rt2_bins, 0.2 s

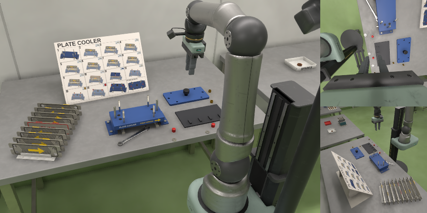R 6 -401 298, 4 -2 -100, -6 -100 2, 25. Camera 461 558 856, -27 -77 -57, -95 32 2

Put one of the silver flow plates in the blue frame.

0 171 128 124 128 126 122 218
